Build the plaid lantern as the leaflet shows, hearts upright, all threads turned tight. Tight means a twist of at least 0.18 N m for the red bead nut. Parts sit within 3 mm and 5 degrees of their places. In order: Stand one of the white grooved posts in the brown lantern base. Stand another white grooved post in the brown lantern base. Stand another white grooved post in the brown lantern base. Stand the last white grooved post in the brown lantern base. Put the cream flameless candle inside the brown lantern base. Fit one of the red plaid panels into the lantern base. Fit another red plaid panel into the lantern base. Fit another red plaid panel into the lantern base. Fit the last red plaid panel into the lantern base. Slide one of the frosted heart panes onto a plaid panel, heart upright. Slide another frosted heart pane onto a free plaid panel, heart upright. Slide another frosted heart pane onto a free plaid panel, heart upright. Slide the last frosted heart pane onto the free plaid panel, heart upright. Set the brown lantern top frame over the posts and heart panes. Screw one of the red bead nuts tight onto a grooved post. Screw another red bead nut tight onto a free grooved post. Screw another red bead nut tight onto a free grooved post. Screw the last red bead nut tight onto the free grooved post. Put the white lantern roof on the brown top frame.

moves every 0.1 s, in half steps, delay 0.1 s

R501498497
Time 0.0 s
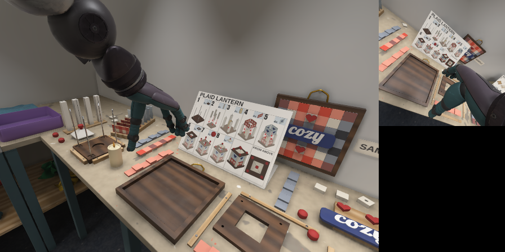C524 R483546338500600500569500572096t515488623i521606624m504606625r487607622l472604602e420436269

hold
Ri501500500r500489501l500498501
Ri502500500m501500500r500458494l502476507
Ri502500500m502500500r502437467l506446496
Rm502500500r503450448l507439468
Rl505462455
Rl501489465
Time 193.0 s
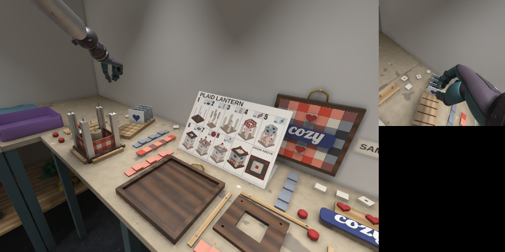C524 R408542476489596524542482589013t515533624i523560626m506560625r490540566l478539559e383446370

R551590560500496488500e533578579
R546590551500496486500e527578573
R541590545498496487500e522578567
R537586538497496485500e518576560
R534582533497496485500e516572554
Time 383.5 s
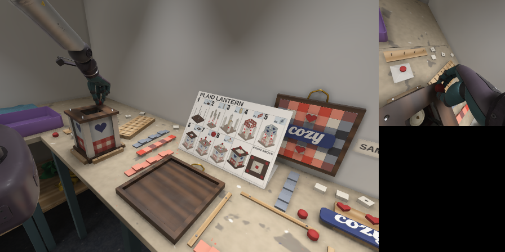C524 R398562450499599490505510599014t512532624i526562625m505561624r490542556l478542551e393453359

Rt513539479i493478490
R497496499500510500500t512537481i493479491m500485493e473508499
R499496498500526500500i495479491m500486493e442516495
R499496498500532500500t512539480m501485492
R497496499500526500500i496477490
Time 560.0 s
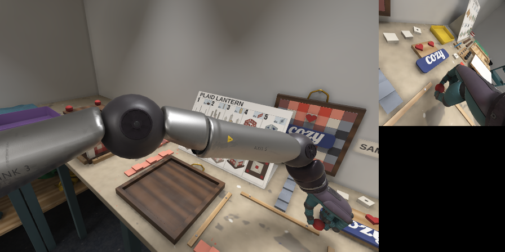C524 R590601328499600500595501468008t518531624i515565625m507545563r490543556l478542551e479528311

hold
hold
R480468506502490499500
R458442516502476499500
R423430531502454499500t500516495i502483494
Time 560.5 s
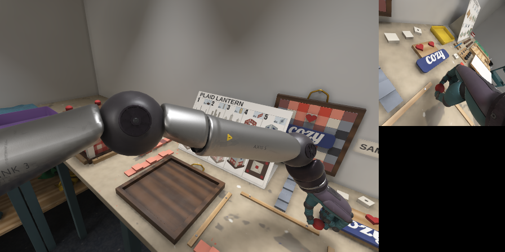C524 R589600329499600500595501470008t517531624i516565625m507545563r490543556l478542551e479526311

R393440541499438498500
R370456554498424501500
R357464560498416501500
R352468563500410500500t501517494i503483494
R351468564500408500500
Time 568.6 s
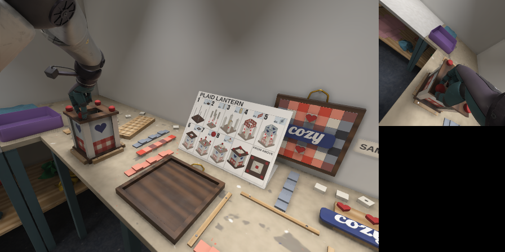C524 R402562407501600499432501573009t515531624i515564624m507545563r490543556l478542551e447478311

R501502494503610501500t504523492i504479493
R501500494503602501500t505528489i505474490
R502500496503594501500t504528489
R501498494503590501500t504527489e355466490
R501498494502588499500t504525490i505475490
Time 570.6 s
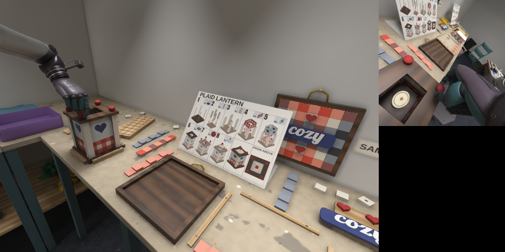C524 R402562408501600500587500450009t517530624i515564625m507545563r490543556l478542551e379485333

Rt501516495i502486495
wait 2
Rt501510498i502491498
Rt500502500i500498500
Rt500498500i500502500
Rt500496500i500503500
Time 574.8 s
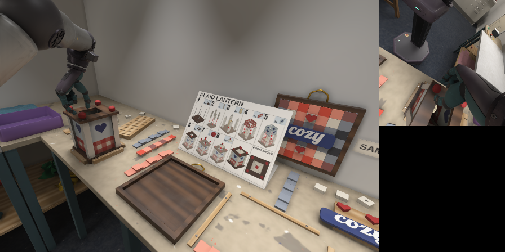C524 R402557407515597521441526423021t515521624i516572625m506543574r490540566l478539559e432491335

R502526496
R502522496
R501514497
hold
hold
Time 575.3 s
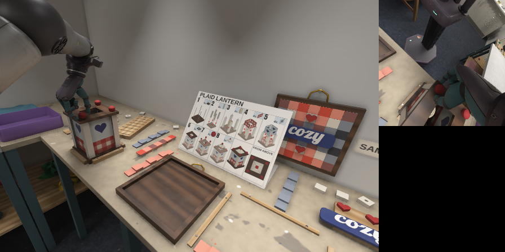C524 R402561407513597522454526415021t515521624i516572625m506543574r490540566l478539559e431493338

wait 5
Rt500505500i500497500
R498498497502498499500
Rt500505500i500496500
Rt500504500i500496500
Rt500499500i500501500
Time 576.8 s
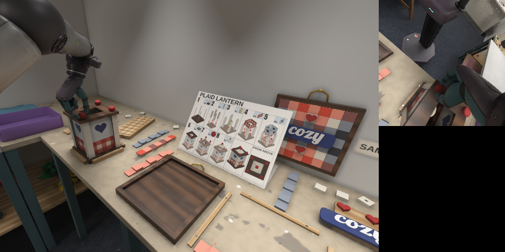C524 R402562407515596522446526420010t514529624i517563624m506543571r490540563l479539557e432493337

R497498502500634500500m500500497r500500497l501501498e522464457
R497498502501642502500t509541480i506466482m500500497r500500497l500500498
R498498504501646502500t508537483i505470486m500500497r500500497l500500498
R501498504503646501500t508532486i504475489m500500497l500500498
R502498503503648501500t508528489i504478492m500500497r499501498l500501498
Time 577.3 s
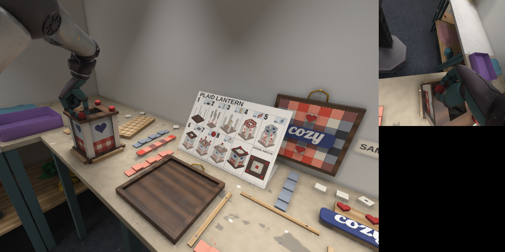C524 R401561407526596502404527490009t513529624i516563624m506544567r491540559l479540554e435485329

R504500502503646501500t507526491i503480493l500501498
R506500501503646501500t507524491i501481493m500501498
R504500499503646501500t507523492r500501499l500501499
R507498500503646501500i502482493m500501499
R508498497503646501500i503481493r500502499
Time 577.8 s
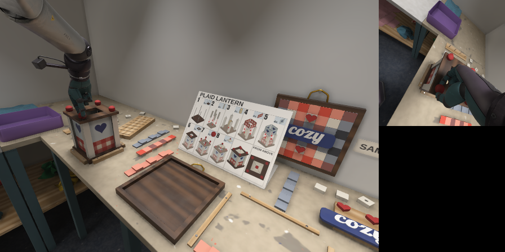C524 R402561408516596479441527576010t514529624i515564624m506544563r490541557l478541551e425472318

R508498497503646501500t506525491i504479492
R507498496502646499500t505529489i504475490
R506498494502646499500t505531487i505472488
R506498494501646497500
R505498492501646497500
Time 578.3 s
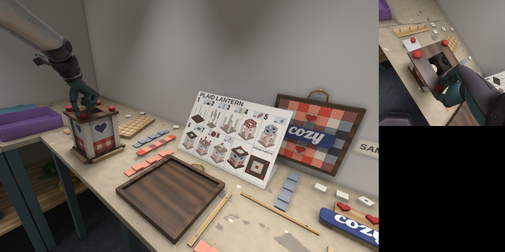C524 R402561408488596477543526587009t516530624i515564624m506545563r490543556l478542551e402466314

R505498492499648498500t504530487
R503498491499648498500
R502498492499646498500
R501498490499646498500
R501500490499646498500t506529488i503473489
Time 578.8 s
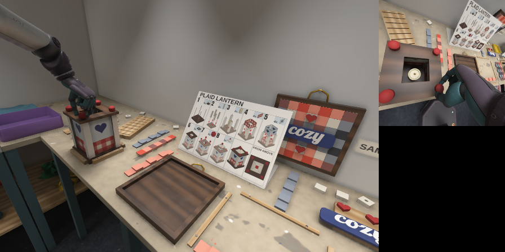C524 R402561407474596496595527519009t515530624i517564624m506545563r490543556l478542551e391470319

R498500489499646498500
R496500491497646499500
R496502491498646501500t504526490i504477491
R496502493498642501500t503524491i504479492
R496502493498624501500t503522492i504480493
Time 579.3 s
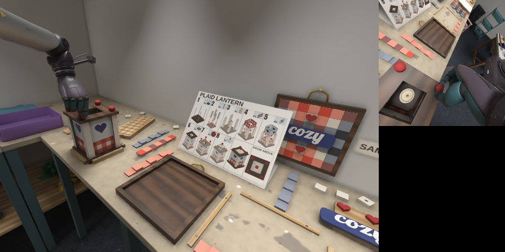C524 R402561407482596520566527429009t517531624i515564624m506545563r490543556l478542551e386480329

R497500495497598499500t502521492i503481493
R498500494498562501500t503521493
Rt503522492i502479492
Rt503523492i504479492
hold
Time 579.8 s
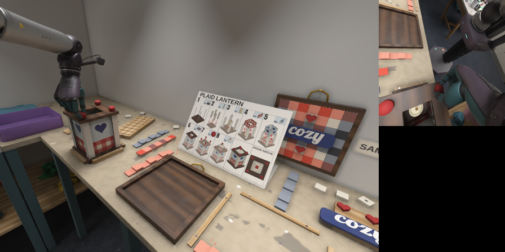C524 R402561407497596526511527404009t516530624i515564624m506545563r490543556l478542551e387484334

hold
Rt502518494i502484495
Rt500506499i500495499
Rt500499500i500501500
Rt500497500i500503500
Rt500496500i500505500
R501500497t500494500i500507500m500499505r500500503l501498502
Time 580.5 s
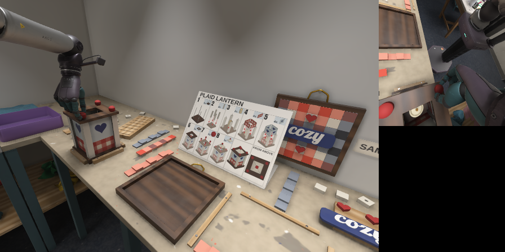C524 R402561407497596526509526404014t516526624i516566625m506545563r490543556l478542551e387484334

Rt499494500i499504501m500499506r500499504l500499503
Rt499497500m500500506r500498507l501498506
R501496497i500501500m500500506
R501488497m500500505r500500503l500500503
R501476497500496500500m500499503r500500502l500500502
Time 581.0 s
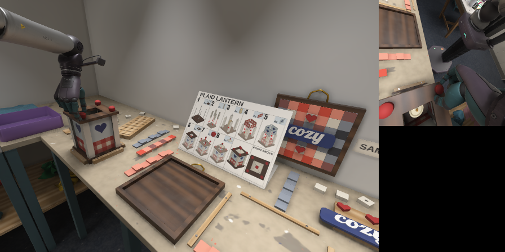C524 R402561407497597526509526404022t515521624i515572625m506544571r490541563l479539557e388485335

R501466497500476500500m500500502r500500502l500500502
R503464498500450500500
R503474498500414500500r500499501
R504484499501382497500r500499501
R506492501501362497500
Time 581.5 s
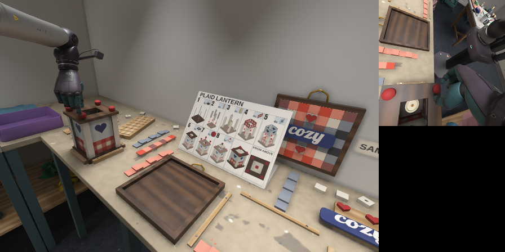C524 R402556407489596524538526411022t515521624i516572625m506543574r490540566l479539559e387482332

R504496502501352497500
R504498502499350498500
R502498503499348498500
R499498503499348498500
R498498504502348499500
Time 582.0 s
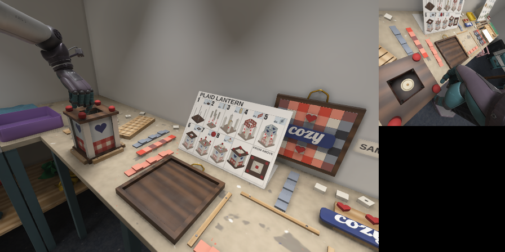C524 R402555407474596503596526486022t515521624i516572625m506543574r490540566l479539559e388473322

R497498502502348499500
R497498502502348499500
R494498502502350499500
R494498502502350499500
R494498502503350501500
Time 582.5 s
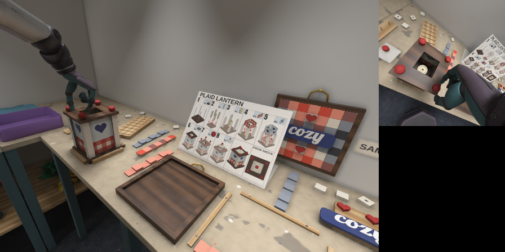C524 R402556407484596478559527576022t515521624i516572625m506543574r490540566l479539559e398466313

R494498499503350501500
R494498499501350502500
R493496497501348502500
R495496496501348502500
R494496494501348504500
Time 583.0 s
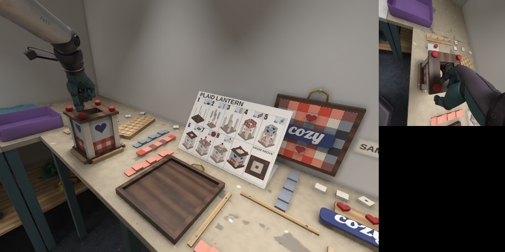C524 R402556407514596477454527584022t515521624i516572625m506543574r490540566l479539559e419468315

R495496492501350504500
R496498491499350503500
R499498491499348503500
R501498490498348501500
R503498491498348501500
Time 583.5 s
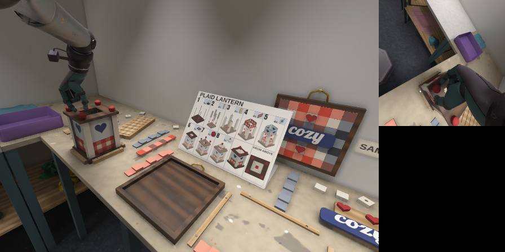C524 R401555407527596498404527511022t515521624i516572625m506544574r490540566l479539559e430477323

R503498491498350501500
R503498491497350499500
R503500491497350499500
R505500492497348499500
R507500493497352499500
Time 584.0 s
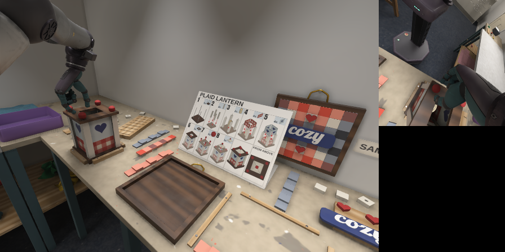C524 R402555407515596522443527422022t515521624i516572625m506544574r490540566l479539559e430488334

R506508494497372499500
R504518495498400497500
R502528496499438498500
R501528497499468498500
R501524497
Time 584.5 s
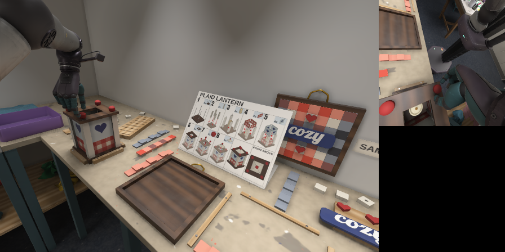C524 R402558407497596526512526404022t515521624i516572625m506544574r490540566l479539559e427491338

R501516497
hold
hold
hold
hold
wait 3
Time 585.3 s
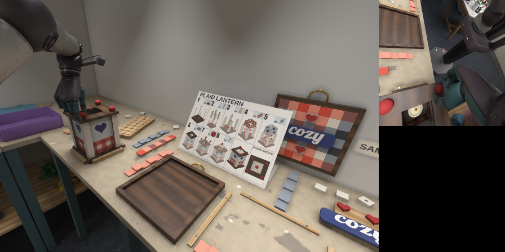C524 R402561407496597526515526404022t515521624i516572625m506544574r490540566l479539559e427492338

R501500497t500505500i499491500
hold
Ri500496500
Rt500504500i500498500
Ri500501500
R501498497500504500500t501506499i501494499
R499498496500524500500t502522493i504477492m500500498r500501498l500500498
R498498497500550500500t504537484i507464483m500500497r500500497e509510503
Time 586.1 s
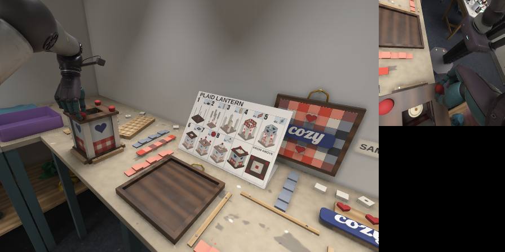C524 R402562407496597526514526404013t515527624i515566625m506544574r490540566l479539559e427492338

R496498498503588501500t505538482i507465481m500500497r500500497l501500497
R494498499503618501500t505537484i506467484m500500497r500500497
R494498499501638502500t506532487i506470486m500500497r500500497l501501498
R494500502501646502500t506527490i505474490m500500497r500500497l501501498
R497500502501650502500t505522493i503480493m500500497r500500497l500500498
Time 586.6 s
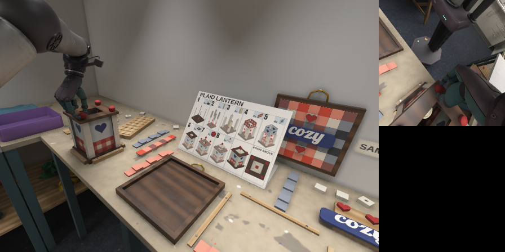C524 R402561407514596523450527418010t513529624i515562625m507544569r490540561l479540555e431491336

R498500504501650502500t504516496i502486496m500500497l500500498
R501500504501652502500t503512497i502490497m500500497r500501497l500500498
R501500504501652502500t503509498i501493498m500500497l500501498
R502500503501652502500t503507499i500495499m500501498
R504498502501650502500t503507498i500494498r499502499l500501499
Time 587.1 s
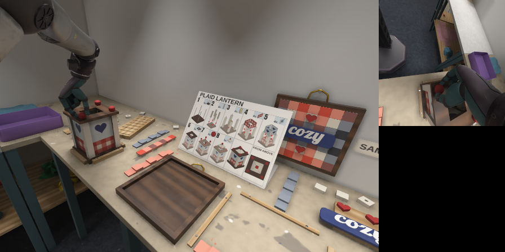C524 R401561407526596502404526492011t514528624i515563625m507544565r490541558l479540552e433483328

R506498501503650501500t504512497i502490497
R507500500503650501500t504511497
R507500500502652499500t504515496i502485496
R509500499502652499500t504522493i503478493
R508498497502652499500t505523492i504477491
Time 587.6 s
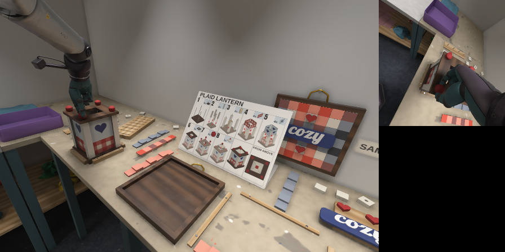C524 R402562408515596478445526579011t514528624i515564625m507545564r490543557l478541552e422471318

R508498495502650499500t504522493i504478492m500500499r500501499
R507498493502650499500t504519494i503481493
R506498491502650499500t504518495i502482494
R506500491501652497500t503516495i502484494
R505498490501652497500t503515496i503485495
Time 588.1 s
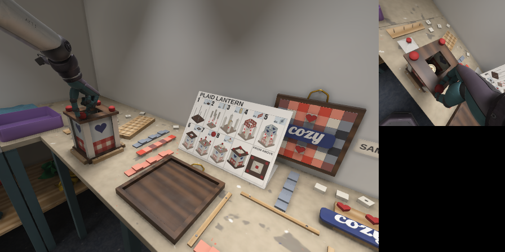C524 R402561408485596478550527582010t515529624i515564625m507545563r490543556l478541551e399467314

R503498491501652497500t502513496i502486496
R502498489501650497500t502515496i502485496
R501498490499650498500t502517495i502483495
R500498488499650498500t503516495
R498498489497650499500t503514496i502485495
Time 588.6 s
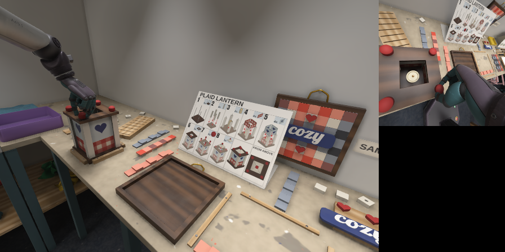C524 R402561407473596499596527507011t515529624i515564625m507545562r490543556l478541551e388472320

R496498491497650499500t503513497i502487496
R495498492498650501500t503511497i502489497
R495498492498646501500
R494498494498628501500t503510497i502490497
R497498495498602501500i501489497
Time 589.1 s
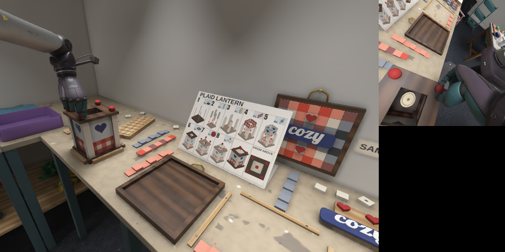C524 R402561407486596522554527420011t515528624i515564625m507545562r490543556l478541551e384482331

R498498497498564501500t502511497
Rt503514496i502485495
Rt503516495i503483494
Rt503517495i503482494
Rt503518495i503481494
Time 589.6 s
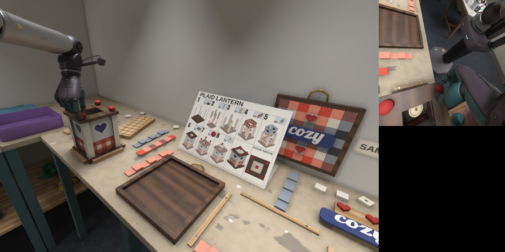C524 R402561407496597526513526404010t515529624i515564625m507545562r490543556l478541551e385485335

Rt503520494i503480493
Rt501510498i501490497
Rt500499500i501500500
Rt500498500i500502500
Rt500496500i500504500
Rt501494500i500506500m500499503r500499502l500499502
Rt500494500i500506500m500499506r500500504l500499504
Rt500497500m500500507r500499504l500499503
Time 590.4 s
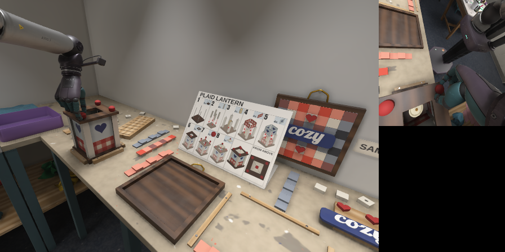C524 R402561407496597526513526404019t515523624i515570626m507544564r490543557l478541552e386485335

Ri500501500m500500506l501498503
R499494496m499500506r500497504l501498503
R499484496r500498504l501499503
R499472496502488499500r500499505
R501464497502466499500m500500501r500500502l500500502
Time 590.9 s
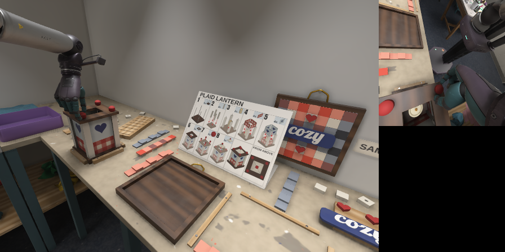C524 R402560407496597525513526404021t515521624i515572626m506543573r490540564l479539558e386485335

R503466498502432499500r500500502
R504478499500396500500l500500501
R506488501500370500500
R506496501499356498500
R504496502499350498500
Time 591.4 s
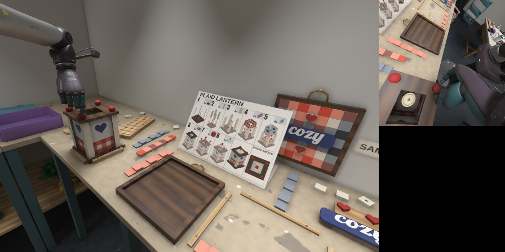C524 R402556407482596520564527428021t515521624i515572626m506543574r490540566l478539559e385480330

R504498502501348497500
R501498504501348497500
R499498503502348499500
R498498504502350499500
R497498502502350499500
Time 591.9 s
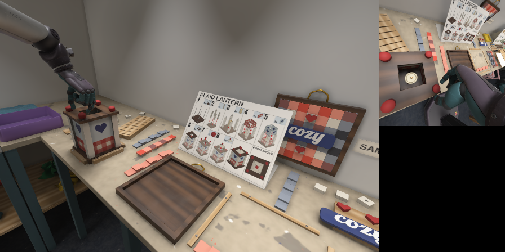C524 R402556407475596492592527530021t515521624i515572626m506543574r490540566l478539559e391469317

R497498502502350499500
R494498502502348499500
R494498502502348499500
R494496499503348501500
R494496499503350501500
